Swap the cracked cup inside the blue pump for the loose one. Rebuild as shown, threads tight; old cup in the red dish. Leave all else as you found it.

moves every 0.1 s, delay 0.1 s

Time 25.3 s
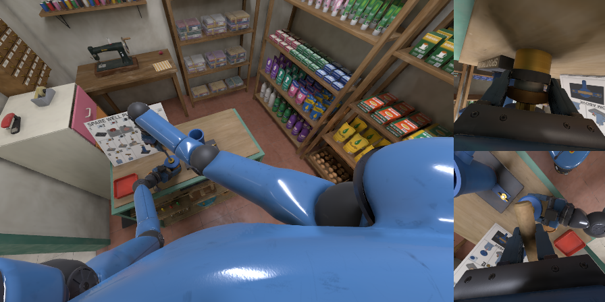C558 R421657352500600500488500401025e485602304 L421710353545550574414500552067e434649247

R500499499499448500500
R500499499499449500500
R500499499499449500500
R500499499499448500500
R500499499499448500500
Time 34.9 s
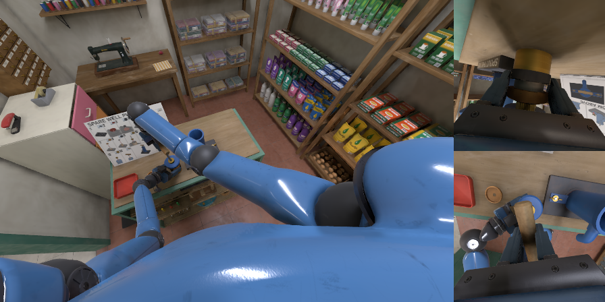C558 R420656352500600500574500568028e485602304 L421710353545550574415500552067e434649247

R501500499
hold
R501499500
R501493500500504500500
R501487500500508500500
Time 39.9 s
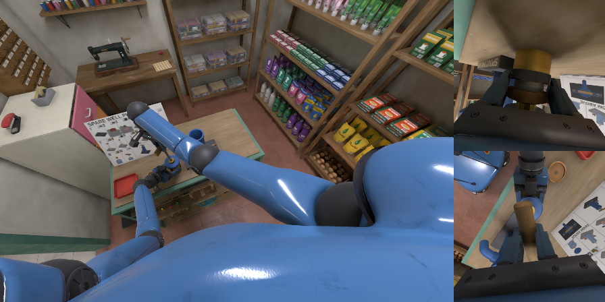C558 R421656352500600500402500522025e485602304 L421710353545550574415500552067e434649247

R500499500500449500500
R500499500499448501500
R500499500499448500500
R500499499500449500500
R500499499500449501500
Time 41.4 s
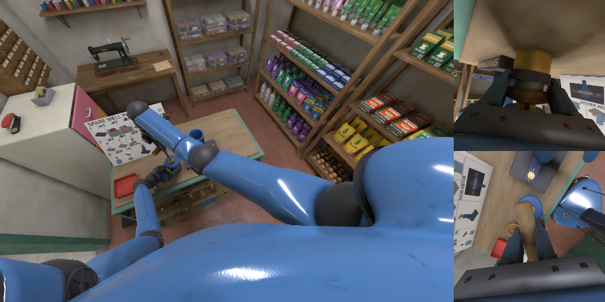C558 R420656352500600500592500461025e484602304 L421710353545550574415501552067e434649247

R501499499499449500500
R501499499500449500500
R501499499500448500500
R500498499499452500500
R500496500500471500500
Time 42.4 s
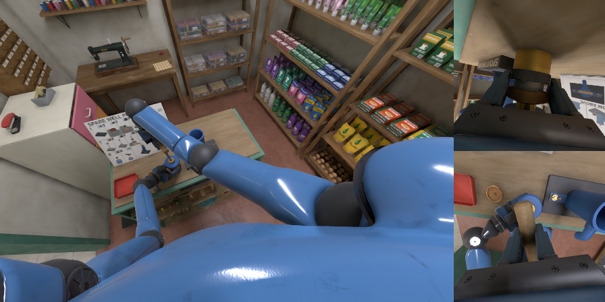C558 R420653352501600499573500568025e484601305 L421710353545550574415500552067e434649247

hold
hold
R503494501
R507489505500502500500 L501499499500500500527
R517492515500505500500
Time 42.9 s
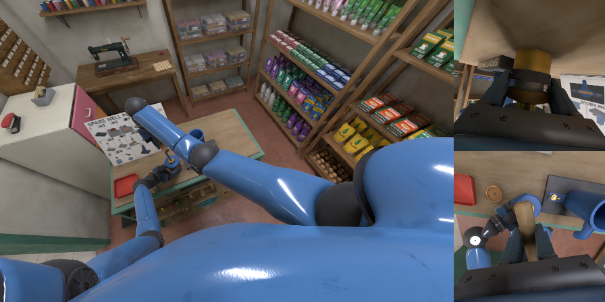C558 R421651353501600500574500568025e484601305 L421710353545550574415500552067e434649247

R528499525500508500500
R535502533500510500500
R539502536500511500500
R540502537500511500500
R541503536501511500500
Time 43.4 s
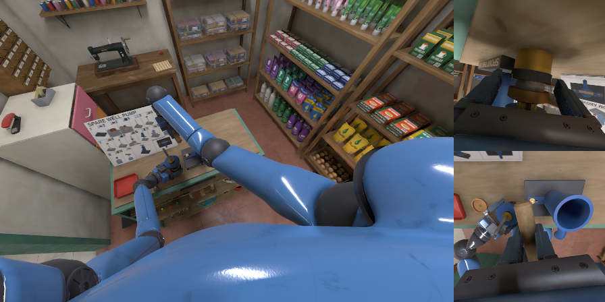C558 R438651369500600499584500554025e492604312 L421710353545550574415500552094e434650247

R541504534501511500500
R543504532500511500500 L499499499
R545503530500511500500 L497498495
R547504527500512499500 L494496490499500501500
R548504524500512499500 L493489487496497502500
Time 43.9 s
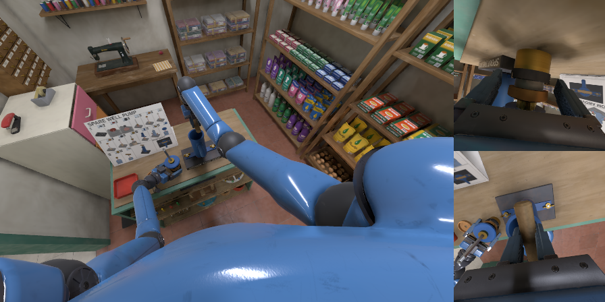C558 R462653387500600500594500534025e505606321 L420709351545550574415500552094e434650247

R549506522500511500500 L494481488493494504500
R548513517501510500500 L498478492490493505500
R546522512501510500500 L501476497488492505500
R538533504500508500500 L503479504489492505500
R529542497500505499500 L505483511492494505500
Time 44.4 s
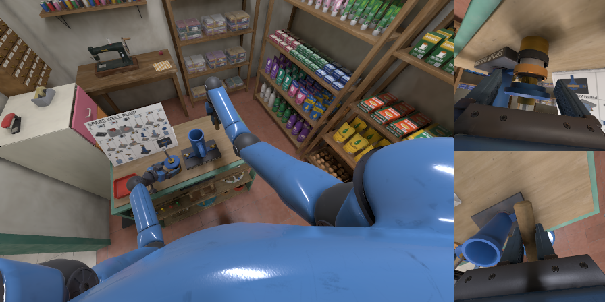C558 R488662397500600500599500514025e519612324 L418698348532566568409501541094e440651239

R521548490500504499500 L505490514495496503500
R515549486500503500500 L504496513
R513549485500502500500 L502499507
R513549485501502500500
R512550487
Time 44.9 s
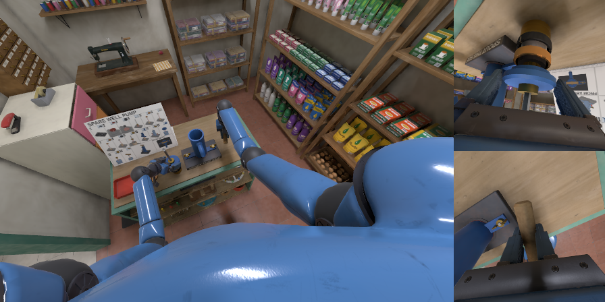C558 R499689390500600499600500508025e526624317 L421695353526571565407500537094e440651242

R510550489500501500500
R506544494
R502535499
R500523501
R499512501 L500500500
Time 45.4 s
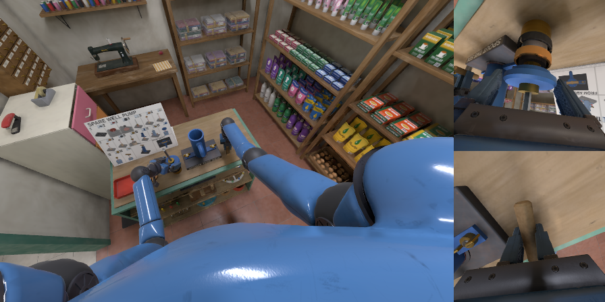C558 R502713387501600499600500507025e527625317 L421695353526571565407500537094e439651242

R499504500
R500500499
hold
hold
hold
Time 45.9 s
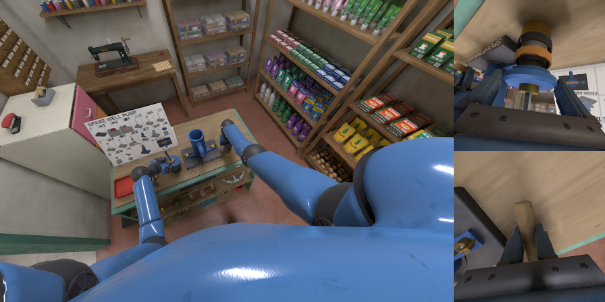C558 R502715387500600500600500507025e526622319 L421695353526571566407500537094e439651242

hold
L500500501
R500500501 L499500501
hold
hold
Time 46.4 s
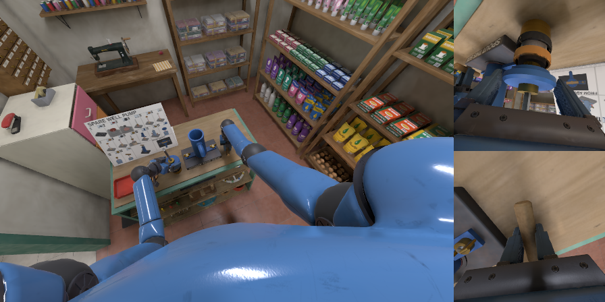C558 R502715387500600499600500507025e526622320 L421695354526571566407500537094e439651243

hold
R500500500500500500510 L502500502
R500500500500500500531 L503499503500500500478
L502499503
hold
hold
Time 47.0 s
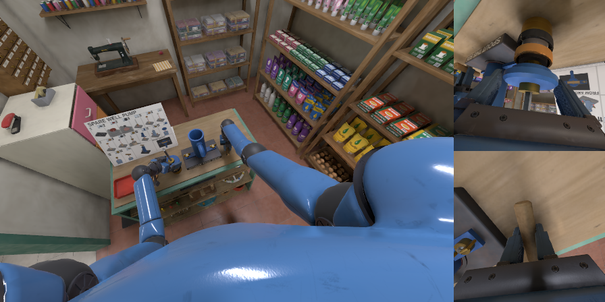C558 R502715387500600499600500507025e526621320 L421695354526571566407500537094e439651243

hold
R500500500
hold
hold
R500491500 L500492499
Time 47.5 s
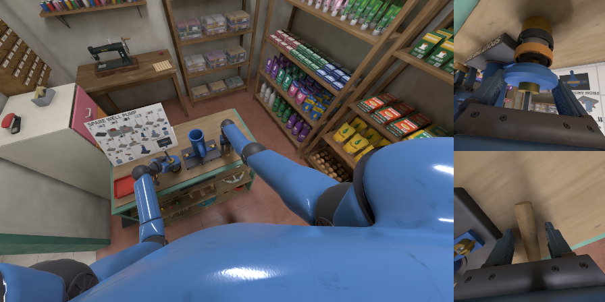C558 R502715387500600499600500507056e526621320 L421695355526571565407500537087e439651243

R499480500 L500481499
R499466501 L499462501
R497453502 L500448500
R494448505500501500500 L500443499
R490448510500501500500 L500443499
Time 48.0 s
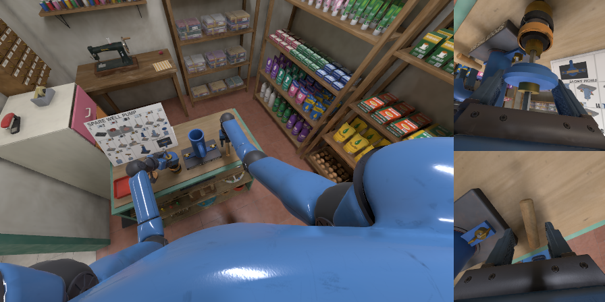C558 R501701388500600500600500507056e528627314 L421681354526571565407500537087e439651243

R486447514 L500443501
R484449514 L499446502
R483450513500501500500 L494457503501498499500
R481450511 L488471504501494500500
R473454505 L478484508501489500500
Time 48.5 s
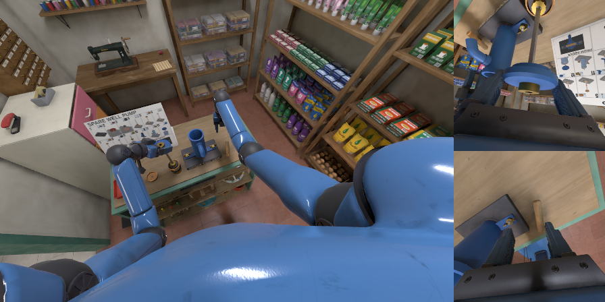C558 R494673395500600500600500505056e524619320 L420654354525571565407501535087e435649251

R464462497500499500500 L468495512501484500500
R457473488500498500500 L462502514501482500500
R452484482500497500500 L461508513500482500500
R451491478499497500500 L463520512500484500500
R452495475499497500478 L468532511501487500500
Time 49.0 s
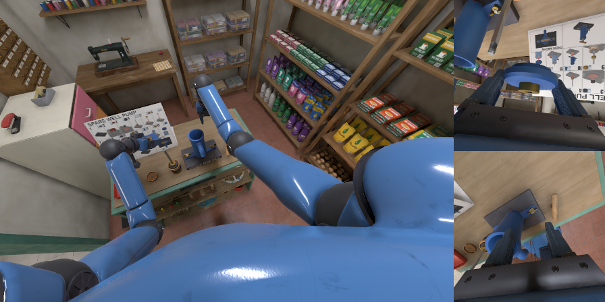C558 R473655392500600500600500508056e512609323 L403653362506571570400500508087e432647256

R454497472 L478542507501492501500
R455498469500498501500 L486548503500496501500
R457499466501498501500 L491551501
R459500464501498500500 L492550501
R460502462500498500500 L492551501
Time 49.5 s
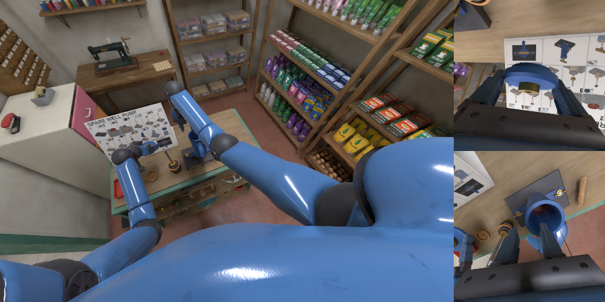C558 R447654377500600500599500512033e498605316 L391678366496571570400500494087e431647255

R461503462 L493551501
R462503463500499500500 L495551501
R464503465500498500500 L496549500
R473502473 L498540498
R484501482 L500528498
